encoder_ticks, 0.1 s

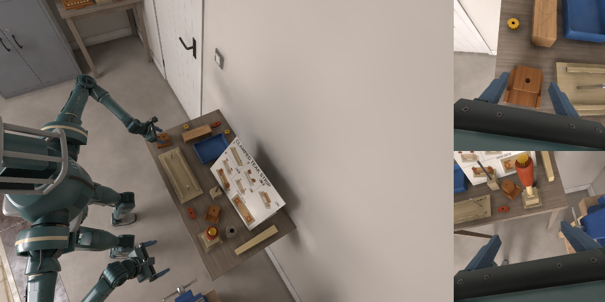R joints 80 90 -67 132 -95 64 22, 418 -304 1085, 57 24 -79, 38 -92 0, 110. L joints 52 84 -82 125 -150 53 75, 424 377 876, 58 11 -80, 19 -98 0, 74. Torso joints 416. Base. Camera 559 -412 2189, 16 44 -88, 98 -15 10
2961,3074,1281,3551,969,2773,2303,110,2643,3000,1111,3468,345,2648,2907,74,416,0,0,2048

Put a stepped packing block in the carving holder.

2961,3074,1281,3550,969,2773,2303,110,2625,2974,1104,3424,321,2623,2916,74,416,0,0,2048
